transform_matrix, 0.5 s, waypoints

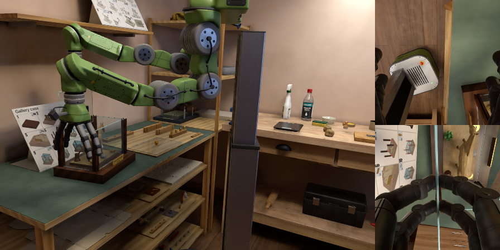R 636 36 1164, -1 0 -100, -99 15 1, 0, tips 18 -6 145, 18 7 145, -18 7 146, -18 -6 146. L 440 450 1045, 0 0 -100, 92 -39 0, 126, tips 18 74 147, 18 -74 147, -18 -74 147, -18 74 147. Base. Camera 0 1332 1356, 10 -97 -23, -99 -11 4
right matrix: -0.155 -0.988 -0.005 0.636 -0.988 0.155 -0.001 0.036 0.001 0.005 -1.000 1.164; gripper: 0.000; thumb: 0.018 -0.006 0.145; index: 0.018 0.007 0.145; middle: -0.018 0.007 0.146; ring: -0.018 -0.006 0.146
left matrix: 0.394 0.919 -0.004 0.440 0.919 -0.394 -0.002 0.450 -0.004 -0.002 -1.000 1.045; gripper: 0.126; thumb: 0.018 0.074 0.147; index: 0.018 -0.074 0.147; middle: -0.018 -0.074 0.147; ring: -0.018 0.074 0.147
base: 0.000 0.000 0.000

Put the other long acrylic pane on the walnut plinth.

right matrix: -0.155 -0.988 -0.008 0.636 -0.988 0.155 -0.003 0.035 0.004 0.008 -1.000 1.071; thumb: 0.018 0.013 0.134; index: 0.018 -0.022 0.127; middle: -0.018 -0.023 0.127; ring: -0.018 0.021 0.129
left matrix: 0.394 0.919 -0.003 0.440 0.919 -0.394 -0.001 0.450 -0.002 -0.003 -1.000 1.045
